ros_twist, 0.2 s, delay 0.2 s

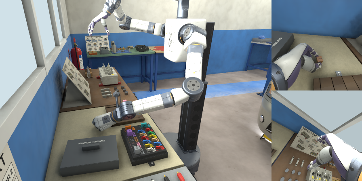R 595 -63 1261, 0 0 -100, 100 0 0, 96, tips 15 -12 123, 21 106 124, 4 106 125, -13 107 122, -28 104 102. L 632 332 826, 22 -67 -71, -95 -31 0, 8, tips 16 -31 124, 17 -62 125, 6 -45 62, -10 -43 56, -22 -42 50. Base. Camera 579 1133 1352, -17 -90 -39, -98 19 0

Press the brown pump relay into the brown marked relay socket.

right_twist: {linear: {x: 0.000, y: 0.000, z: 0.000}, angular: {x: 0.00, y: 0.00, z: 0.00}}
right_gripper: {position: 0.096}
right_thumb: {thumb_x: 0.000, thumb_y: 0.000, thumb_z: 0.000}
right_index: {index_x: 0.000, index_y: 0.000, index_z: 0.000}
right_middle: {middle_x: 0.000, middle_y: 0.000, middle_z: 0.000}
right_ring: {ring_x: 0.000, ring_y: 0.000, ring_z: 0.000}
right_little: {little_x: 0.000, little_y: 0.000, little_z: 0.000}
left_twist: {linear: {x: 0.000, y: 0.000, z: 0.000}, angular: {x: 0.00, y: 0.00, z: 0.00}}
left_gripper: {position: 0.000}
left_thumb: {thumb_x: -0.005, thumb_y: 0.025, thumb_z: 0.010}
left_index: {index_x: -0.005, index_y: -0.026, index_z: 0.014}
left_middle: {middle_x: 0.000, middle_y: 0.000, middle_z: 0.000}
left_ring: {ring_x: 0.000, ring_y: 0.000, ring_z: 0.000}
left_little: {little_x: 0.000, little_y: 0.000, little_z: 0.000}
cmd_vel: {linear: {x: 0.000, y: 0.000}, angular: {z: 0.00}}
